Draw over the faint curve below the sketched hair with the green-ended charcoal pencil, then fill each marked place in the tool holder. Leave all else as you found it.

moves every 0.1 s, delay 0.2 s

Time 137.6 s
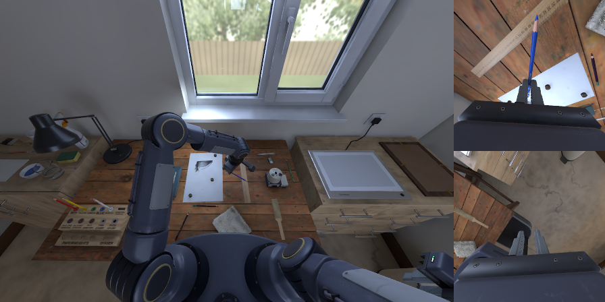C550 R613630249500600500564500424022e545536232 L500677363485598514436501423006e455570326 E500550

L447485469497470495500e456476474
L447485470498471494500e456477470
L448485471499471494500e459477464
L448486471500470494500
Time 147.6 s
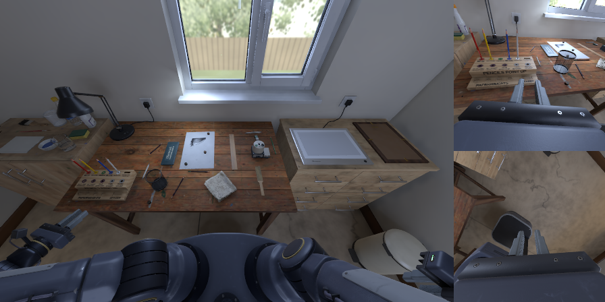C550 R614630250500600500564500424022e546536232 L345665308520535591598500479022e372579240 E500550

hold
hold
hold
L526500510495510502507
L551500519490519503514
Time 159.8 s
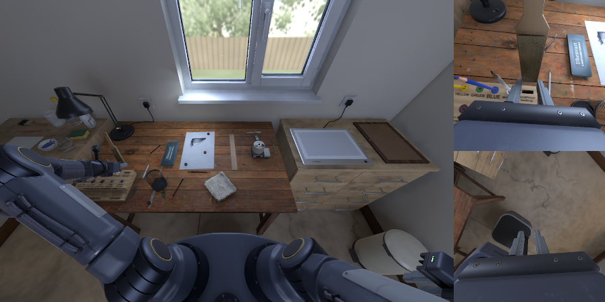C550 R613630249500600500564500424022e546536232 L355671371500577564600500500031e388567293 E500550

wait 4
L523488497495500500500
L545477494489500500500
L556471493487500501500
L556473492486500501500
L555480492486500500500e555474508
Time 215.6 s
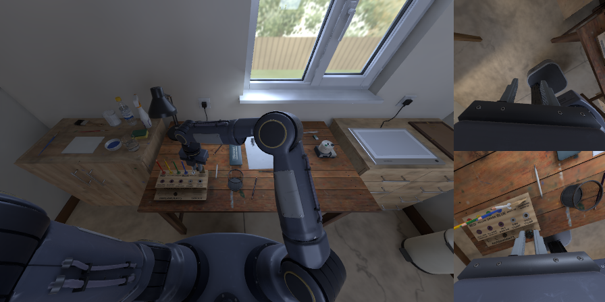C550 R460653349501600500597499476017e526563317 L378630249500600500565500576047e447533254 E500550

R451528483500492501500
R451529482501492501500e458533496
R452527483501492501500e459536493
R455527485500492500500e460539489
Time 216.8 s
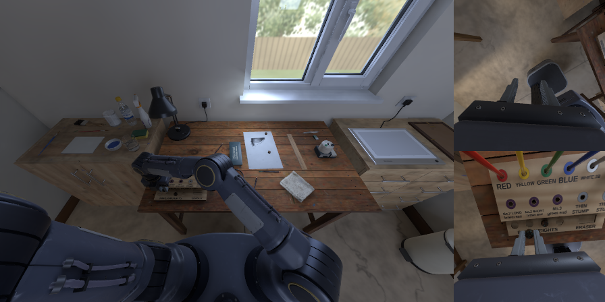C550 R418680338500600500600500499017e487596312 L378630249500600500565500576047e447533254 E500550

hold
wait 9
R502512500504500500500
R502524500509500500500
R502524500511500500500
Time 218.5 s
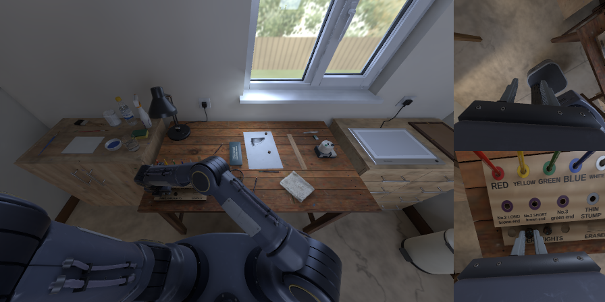C550 R418690338500599517600500500017e485596309 L378630249500600500565500576047e447533254 E500550

R501503499
R501501499501500500500
R501500498
R501499497499500500500
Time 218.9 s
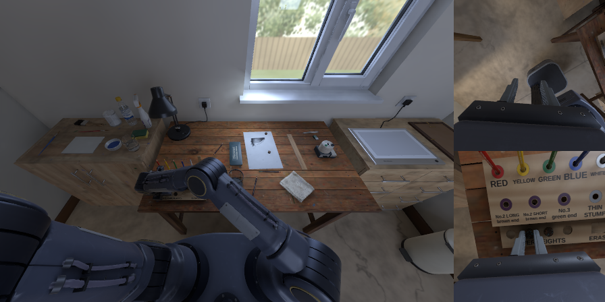C550 R418692338500597524600500500017e483594306 L378630249500600500565500576047e447533254 E500550

R501499497497500500500
R501500499492500500500
R501500499487500500500
R501501500485500500500
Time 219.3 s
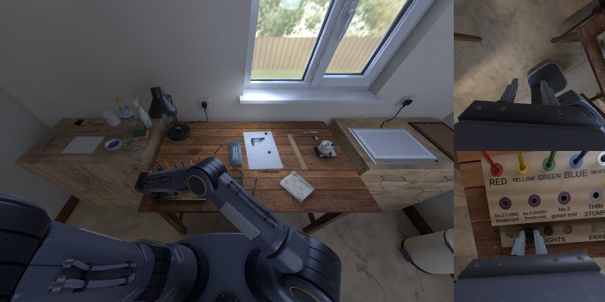C550 R418692337500598521600500500017e483594306 L378630249500600500565500576047e447533254 E500550

R501501500486500500500
R501500500492500500500
hold
hold
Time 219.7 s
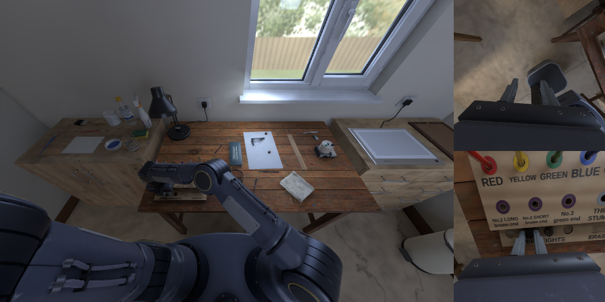C550 R418693338500600501600500500017e485602312 L378630249500600500565500576047e447533253 E500550

R501499499500500500510
R501499499500500500509
R500499499
hold
hold
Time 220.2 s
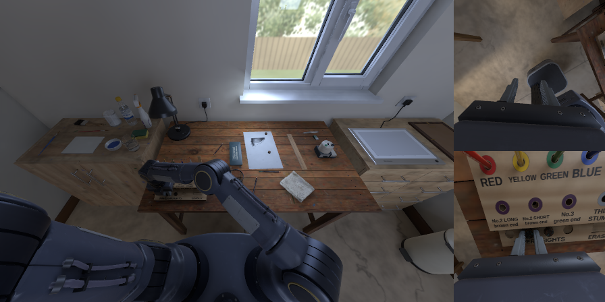C550 R418693338500600500600500500017e486603312 L378630249500600500565500576047e447533254 E500550

hold
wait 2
R502485497
R506471496
R518467498501500500500
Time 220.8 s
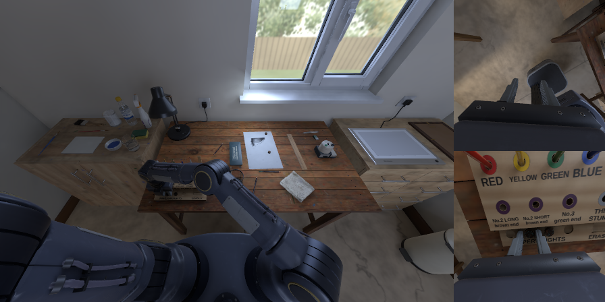C550 R418692337500600500600500500026e485603312 L378630249500600500565500576047e447533254 E500550

R531472503502500500503e528462511
R544478510503500500500e537462514
R553483515504500500504e540463513
R558485519504500500500e543465511
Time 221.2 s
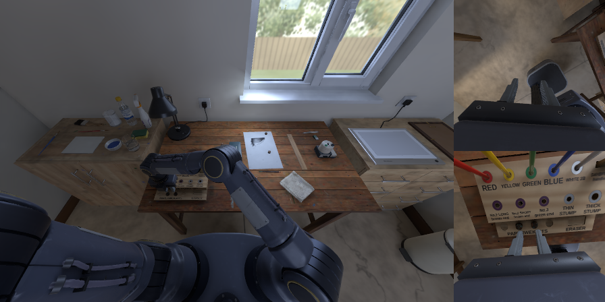C550 R427679338500600502600500500026e493589315 L378630249500600500565500576047e447533254 E500550

R558486519503500500500e543470508
R558486519503500499500e543473505
R558485519504500499503e543475502
R558485519504500500500
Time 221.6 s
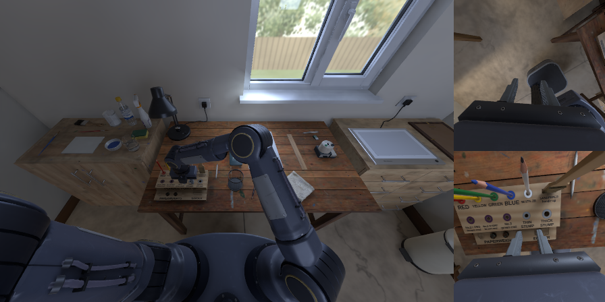C550 R448674345499600507600501500030e512574319 L378630249500600500565500576047e447533254 E500550

R557486518503500500500
R558485519503500499500
R558485519504500499500
R557485518504500500500
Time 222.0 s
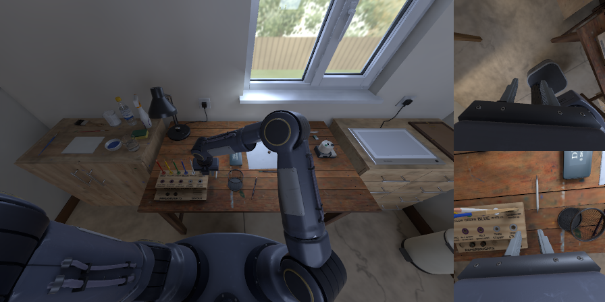C550 R476667355500599513600500500033e531564319 L378630249500600500565500576047e446533254 E500550

R556486518504500500504
R558486519504500500500
R556486519503500500505e539493488
R556490522504500500500e536498490
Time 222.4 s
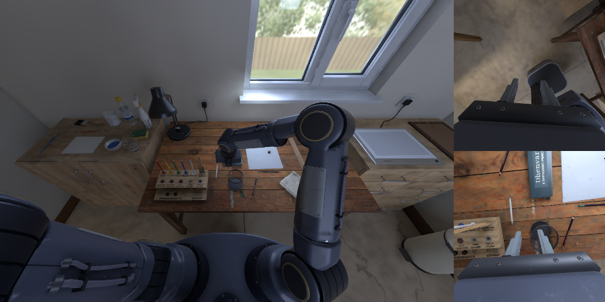C550 R501661363500598519600500500033e548556314 L378630249500600500565500576047e446533254 E500550

R553496525504500499500e529502494
R550505529503501499500
R548512534503501500500
R546516535504500500500
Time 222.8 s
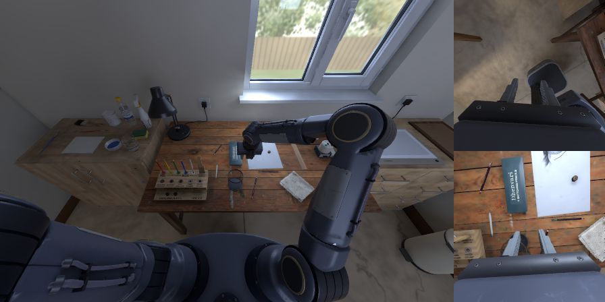C550 R524658373500597525600500500038e563555310 L378629249500600500565500576047e446533254 E500550

R547516536504500500500
R546517536503500500500
R545517536504500500500
R544517535504500500500
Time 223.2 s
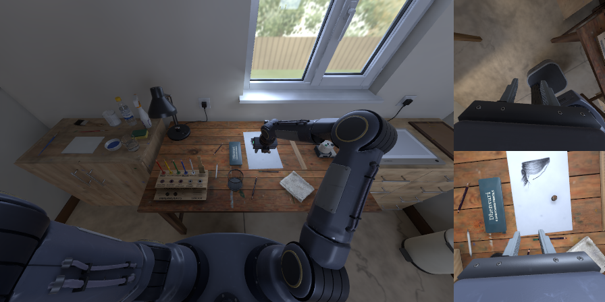C550 R545665389500596529600500500038e572562314 L378629249500600500565500576047e446533253 E500550

R540517532504500500500
R528518525
R517519518
R507513510
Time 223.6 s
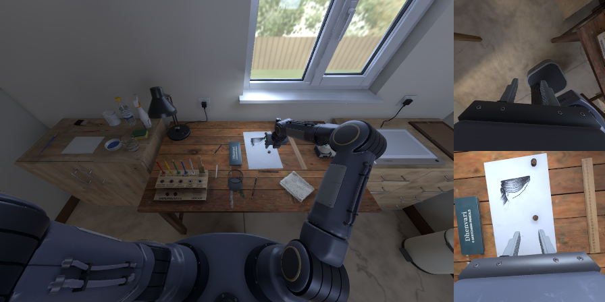C550 R563673404500594533600500500038e580574320 L378629249500600500565500576047e446533253 E500550

R503506505
R501502502
R501501500501500500500
hold
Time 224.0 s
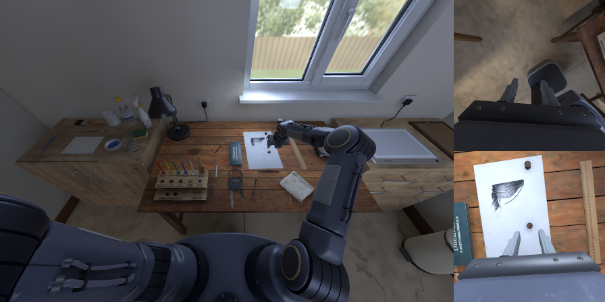C550 R566679408500594534600500500038e581581323 L378629249500600500565500576047e446533253 E500550

hold
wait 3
R499500499
R498500499
hold
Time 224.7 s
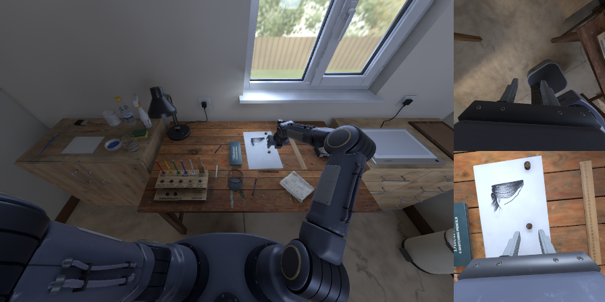C550 R567679408500594534600500500038e581582323 L378629249500600500565500576047e446533253 E500550

hold
hold
R500512503
R500525507500500500497e499522511
R500530508e499526512
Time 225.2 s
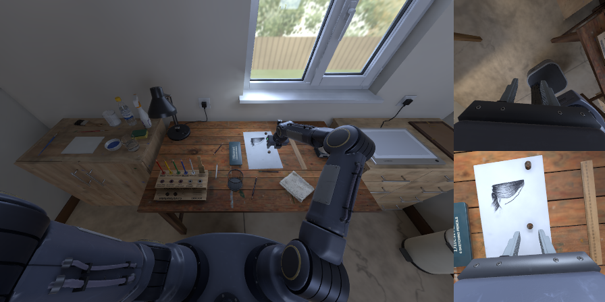C550 R566679408500594534600500500038e581582323 L378629249500600500565500576047e446533253 E500550

R500526507e497522510
R500520506501500500497e498519508
R499513504
R500506501
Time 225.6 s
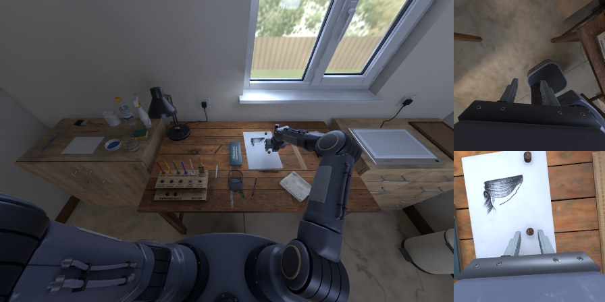C550 R566691411500594534600500500035e580592328 L378630249500600500565500576047e446533253 E500550

hold
hold
R500500499500500500468
hold
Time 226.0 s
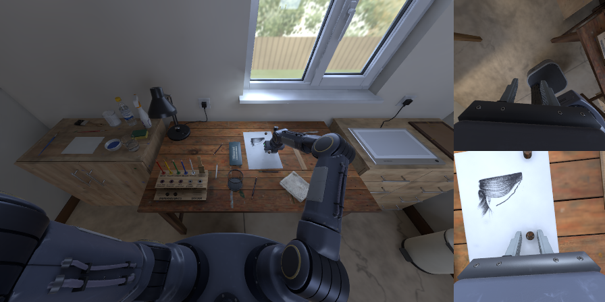C550 R566695413500594535600500500032e580595329 L378630249500600500565500576047e446533253 E500550

hold
hold
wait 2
R497487498
R493476495
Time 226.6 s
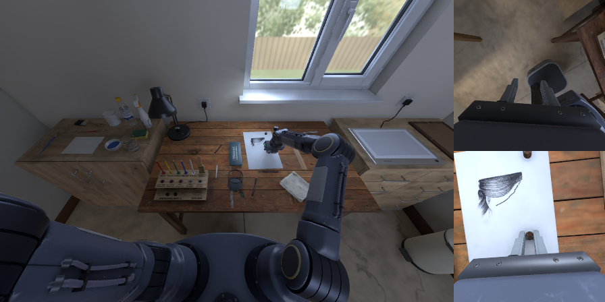C550 R566695413500594535600500500017e580595329 L378630249500600500565500576047e446533253 E500550

R482471488
R471474481
R459477475
R452482470
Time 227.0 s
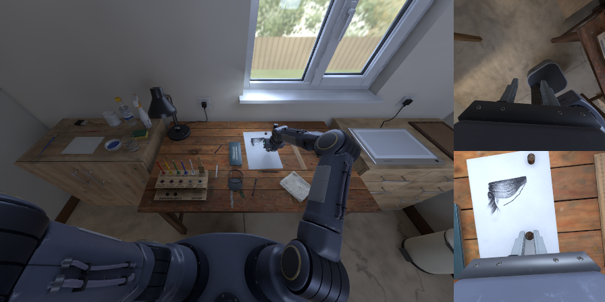C550 R562687410500594535600501500017e579588327 L378630249500600500565500576047e446533253 E500550

R448483467
R448484468e471474492
R448484468
R449484468
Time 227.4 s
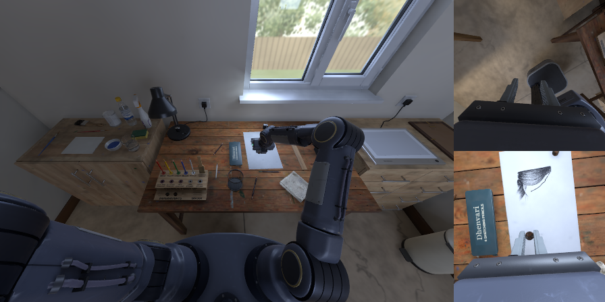C550 R543679399500594535600500500017e568573324 L378630249500600500565500576047e446533253 E500550

R449486468
R449489468
R447494467
R447499467e463494494
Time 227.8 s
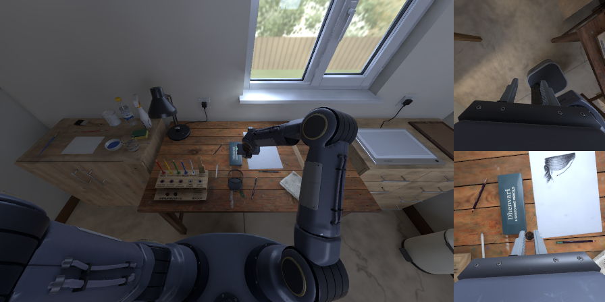C550 R520672385500594535600500500017e554563320 L378630249500600500565500576047e446533254 E500550

R448502467
R447503467
R447503466
R448503467
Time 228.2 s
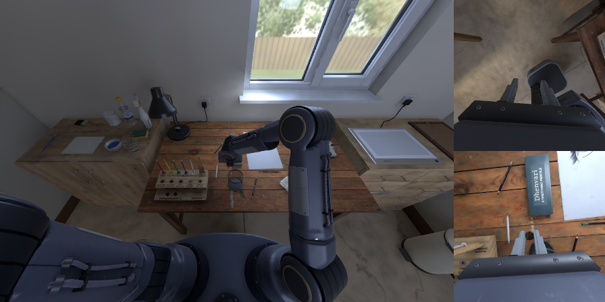C550 R497672372500594535600500500017e538559316 L378630249500600500565500576047e446533254 E500550

R448502468
R447502467
R447503467e464510489
R447503467
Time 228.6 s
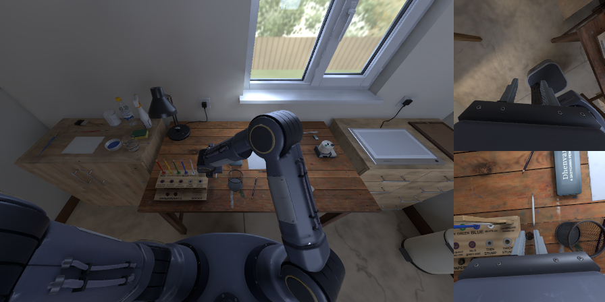C550 R474673358500594535600500500017e520560311 L378630249500600500565500576047e446533254 E500550

R449503469
R452504471
R464507480
R477510491
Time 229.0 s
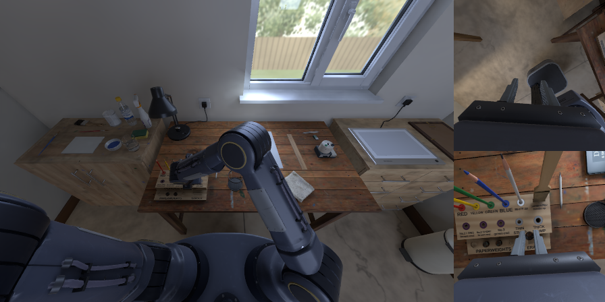C550 R451675344500594535600500500017e504564306 L378630249500600500565500576047e447533254 E500550

R488508498
R494504499
R497501499
R499500499500500500500
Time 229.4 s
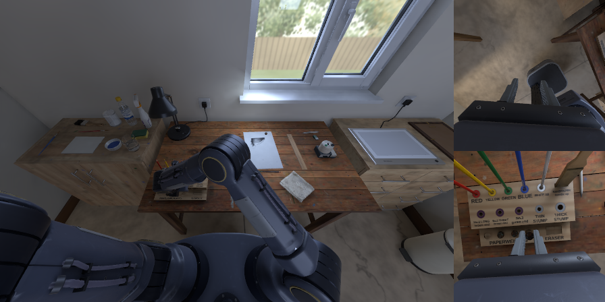C550 R439678339500594535600500500017e495570303 L378630249500600500565500576047e447533254 E500550

hold
hold
hold
hold
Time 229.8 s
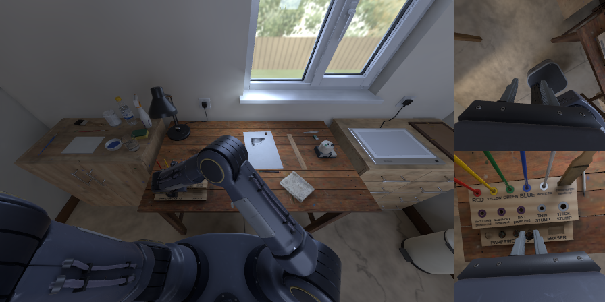C550 R438679339500594534600500500017e494571303 L378630249500600500565500576047e447533254 E500550

hold
R502500500
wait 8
R501511499504500500500
R501523499509500500500
R501523500511500500500
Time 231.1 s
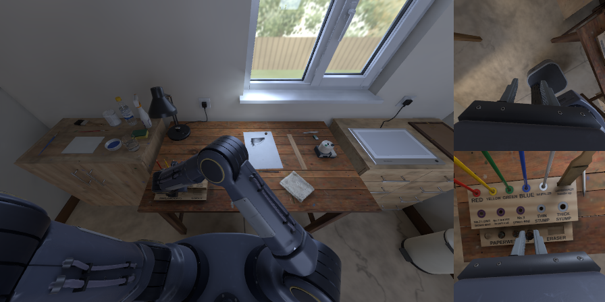C550 R439679339500594534600500500017e494571304 L378630249500600500565500576047e447533254 E500550

R501516500511500500500e479510480
R502511499511500500500e480508477
R501507499511500500500
R500504499
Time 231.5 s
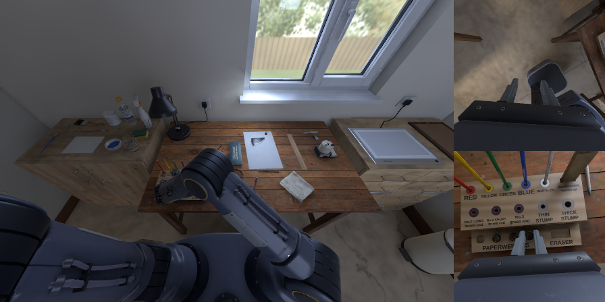C550 R439688339501588547600500500017e485575296 L378630249500600500565500576047e447533254 E500550

R501503499
R501501498500500501500
hold
R501499498
